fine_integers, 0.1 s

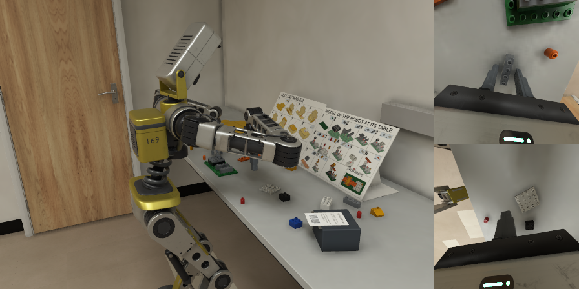R 310 -130 112, 0 0 -100, 99 11 0, 0. L 341 352 19, 1 0 -100, -95 30 -1, 35. Base. Camera -290 -1291 644, 34 89 -32, 93 -37 -4
31026,-13008,11154,-20886,-23428,25,0,34088,35189,1884,-18519,25336,-84,3532,0,0,0

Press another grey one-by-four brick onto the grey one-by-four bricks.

31025,-12989,11133,-20887,-23426,26,0,34098,35185,1959,-18509,25347,-67,3532,15,2,1
